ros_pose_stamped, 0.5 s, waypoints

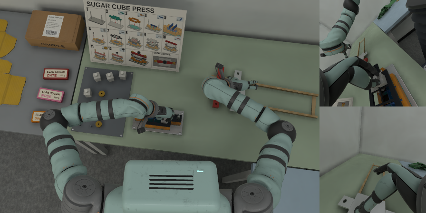R 556 -306 119, 56 -30 -77, -27 -95 16, 81, tips 12 -17 100, 17 93 103, 3 96 102. L 378 13 111, 1 -1 -100, -17 98 -1, 6, tips 12 -29 104, 20 -46 105, 5 -49 106. Base. Camera 83 21 1234, 29 1 -96, 4 -100 0
right_pose: {position: {x: 0.5555, y: -0.3060, z: 0.1190}, orientation: {x: 0.935, y: -0.105, z: 0.316, w: 0.124}}
right_gripper: {position: 0.0806}
right_thumb: {thumb_x: 0.0122, thumb_y: -0.0166, thumb_z: 0.1000}
right_index: {index_x: 0.0173, index_y: 0.0931, index_z: 0.1025}
right_middle: {middle_x: 0.0029, middle_y: 0.0955, middle_z: 0.1017}
left_pose: {position: {x: 0.3783, y: 0.0129, z: 0.1109}, orientation: {x: -0.087, y: 0.996, z: -0.003, w: 0.007}}
left_gripper: {position: 0.0056}
left_thumb: {thumb_x: 0.0115, thumb_y: -0.0290, thumb_z: 0.1045}
left_index: {index_x: 0.0205, index_y: -0.0458, index_z: 0.1051}
left_middle: {middle_x: 0.0049, middle_y: -0.0486, middle_z: 0.1058}
base: {forward: 0.0000, left: 0.0000, turn_left: 0.000}

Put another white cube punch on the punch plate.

right_pose: {position: {x: 0.5554, y: -0.3054, z: 0.1198}, orientation: {x: 0.935, y: -0.105, z: 0.316, w: 0.124}}
right_thumb: {thumb_x: 0.0123, thumb_y: -0.0166, thumb_z: 0.1000}
right_index: {index_x: 0.0174, index_y: 0.0963, index_z: 0.1008}
right_middle: {middle_x: 0.0030, middle_y: 0.0956, middle_z: 0.1017}
left_pose: {position: {x: 0.3785, y: 0.0127, z: 0.0937}, orientation: {x: -0.087, y: 0.996, z: -0.003, w: 0.008}}
left_gripper: {position: 0.0058}
left_thumb: {thumb_x: 0.0116, thumb_y: -0.0279, thumb_z: 0.1045}
left_index: {index_x: 0.0204, index_y: -0.0469, index_z: 0.1051}
left_middle: {middle_x: 0.0049, middle_y: -0.0496, middle_z: 0.1058}
base: {forward: 0.0002, left: -0.0002, turn_left: 0.000}
